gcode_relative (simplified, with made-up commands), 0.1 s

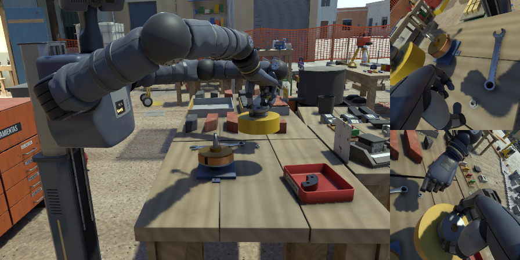R 549 46 192, 0 0 -100, 64 77 0, 49, tips 15 14 125, 24 78 126, 7 79 125, -10 41 57, -21 41 52. L 557 216 85, 0 0 -100, 58 81 0, 15, tips 17 -26 106, 17 -68 107, 6 -44 74, -10 -41 66, -21 -38 59. Base. Camera 509 -911 415, -16 94 -29, 99 15 -5

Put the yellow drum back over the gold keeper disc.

T1 G91 G1 X-21.3 Y-8.1 Z0.9 A0.0 B0.0 C0.0 S34.3
T2 G91 G1 X0.0 Y0.0 Z0.0 A0.0 B0.0 C0.0 S15.1
